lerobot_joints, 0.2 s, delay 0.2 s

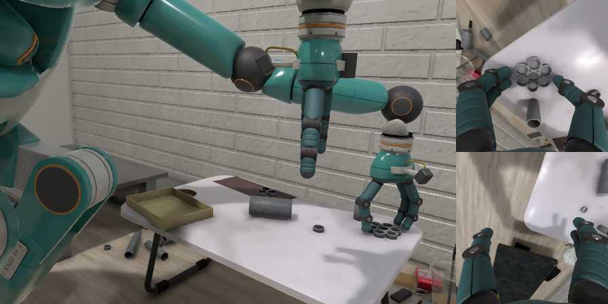R joints 121 22 -65 78 72 -98 -10, 557 106 459, 0 0 -100, 0 100 0, 126, tips 0 -75 146, 12 74 147, -12 74 147. L joints 91 47 -29 46 52 -83 42, 706 347 281, 0 0 -100, -84 -54 0, 69, tips 0 44 145, 12 -42 146, -12 -42 146. Torso joints 55. Camera 572 -382 560, -26 94 -21, 96 27 3
{"right_j1.pos": 121.5, "right_j2.pos": 21.9, "right_j3.pos": -64.7, "right_j4.pos": 78.4, "right_j5.pos": 72.4, "right_j6.pos": -98.1, "right_j7.pos": -9.9, "right_grip.pos": 100, "right_thumb_x.pos": 0.0, "right_thumb_y.pos": -74.9, "right_thumb_z.pos": 145.6, "right_index_x.pos": 11.5, "right_index_y.pos": 73.6, "right_index_z.pos": 146.7, "right_middle_x.pos": -11.5, "right_middle_y.pos": 73.6, "right_middle_z.pos": 146.7, "left_j1.pos": 90.9, "left_j2.pos": 46.9, "left_j3.pos": -28.7, "left_j4.pos": 46.3, "left_j5.pos": 52.2, "left_j6.pos": -82.7, "left_j7.pos": 41.5, "left_grip.pos": 55, "left_thumb_x.pos": 0.0, "left_thumb_y.pos": 43.6, "left_thumb_z.pos": 145.3, "left_index_x.pos": 11.5, "left_index_y.pos": -42.3, "left_index_z.pos": 146.3, "left_middle_x.pos": -11.5, "left_middle_y.pos": -42.5, "left_middle_z.pos": 146.2, "t1.pos": 55.4}

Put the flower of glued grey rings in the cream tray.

{"right_j1.pos": 121.5, "right_j2.pos": 21.8, "right_j3.pos": -64.7, "right_j4.pos": 78.2, "right_j5.pos": 72.4, "right_j6.pos": -98.1, "right_j7.pos": -10.0, "right_grip.pos": 100, "right_thumb_x.pos": 0.0, "right_thumb_y.pos": -74.9, "right_thumb_z.pos": 145.6, "right_index_x.pos": 11.5, "right_index_y.pos": 73.6, "right_index_z.pos": 146.8, "right_middle_x.pos": -11.5, "right_middle_y.pos": 73.6, "right_middle_z.pos": 146.8, "left_j1.pos": 91.3, "left_j2.pos": 45.7, "left_j3.pos": -29.0, "left_j4.pos": 43.6, "left_j5.pos": 51.8, "left_j6.pos": -81.0, "left_j7.pos": 40.4, "left_grip.pos": 55, "left_thumb_x.pos": 0.0, "left_thumb_y.pos": 44.2, "left_thumb_z.pos": 145.3, "left_index_x.pos": 11.5, "left_index_y.pos": -42.6, "left_index_z.pos": 146.3, "left_middle_x.pos": -11.5, "left_middle_y.pos": -42.8, "left_middle_z.pos": 146.2, "t1.pos": 55.4}
